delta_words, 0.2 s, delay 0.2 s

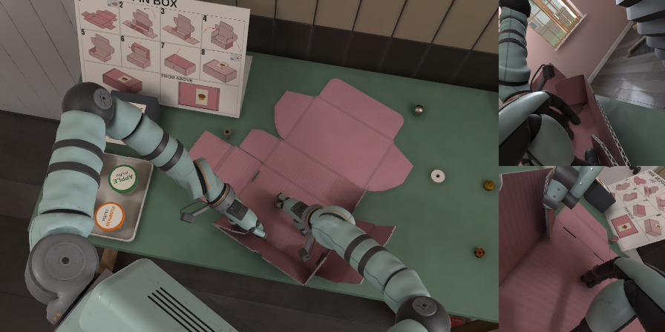R 104 1333 390, -2 100 3, -65 -3 76, 81, tips 13 -8 103, 18 85 105, 3 86 105. L 8 1288 343, 22 97 -12, -84 25 48, 23, tips 14 -15 90, 14 -64 91, 5 -37 62. Base. Camera 1347, 0 93 37, 100 0 0

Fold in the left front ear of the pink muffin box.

R down 12 tipnear 1 close 3t498506501i500501500m498505501 L up 11 away 32 ccw 9 open 1t500500500i500500501m500500500 B500500500
